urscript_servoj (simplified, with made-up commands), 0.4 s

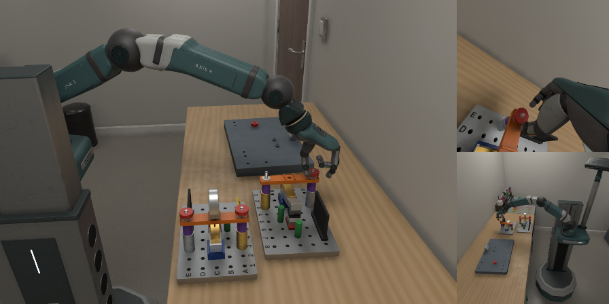R joints 105 54 56 33 0, -120 -733 130, 0 1 -100, -25 -97 0, 22, tips 12 21 124, 15 71 125, 7 44 74. Torso joints 620. Base. Camera -879 -468 596, 88 -4 -46, -6 -100 -2
servoj([1.8313, 0.9388, 0.9781, 0.5842, -0.0036])
rq_move(198)
set_thumb([0.012, 0.021, 0.124])
set_index([0.015, 0.071, 0.125])
set_middle([0.007, 0.044, 0.074])
set_torso([0.620])
set_base([0.000, 0.000, 0.0000])

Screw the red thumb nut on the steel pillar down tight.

servoj([1.8206, 0.8912, 1.0770, 0.5298, 0.0043])
rq_move(203)
set_thumb([0.018, 0.023, 0.124])
set_middle([0.006, 0.044, 0.074])
set_base([0.000, 0.000, 0.0008])
